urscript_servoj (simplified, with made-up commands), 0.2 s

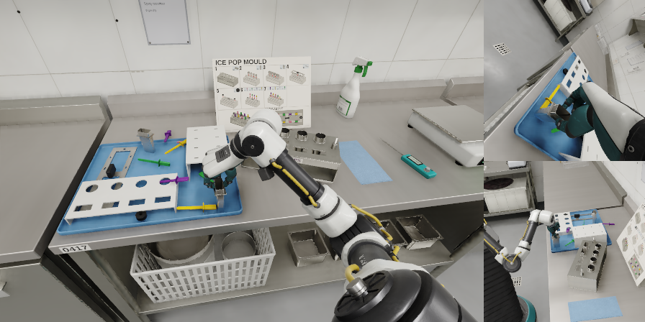R joints 19 44 121 69 -90 -39, 464 -297 997, 23 -11 -97, 43 90 0, 9, tips 15 29 124, 15 63 125, 7 44 68, -10 40 60, -21 39 54. Torso joints 357. Base. Head -38 39. Camera 73 -58 1468, 59 -48 -65, -62 -78 2
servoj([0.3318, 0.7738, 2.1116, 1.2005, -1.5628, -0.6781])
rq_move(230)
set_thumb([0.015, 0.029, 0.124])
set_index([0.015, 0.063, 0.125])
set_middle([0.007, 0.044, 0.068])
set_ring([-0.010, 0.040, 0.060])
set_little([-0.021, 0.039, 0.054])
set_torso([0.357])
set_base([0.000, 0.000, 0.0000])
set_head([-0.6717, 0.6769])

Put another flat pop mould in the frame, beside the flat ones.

servoj([0.3533, 0.7917, 2.1189, 1.2237, -1.5738, -0.6586])
rq_move(255)
set_thumb([0.016, 0.039, 0.121])
set_index([0.017, 0.054, 0.122])
set_middle([0.007, 0.044, 0.065])
set_ring([-0.010, 0.041, 0.057])
set_little([-0.021, 0.040, 0.052])
set_base([0.000, 0.000, 0.0006])
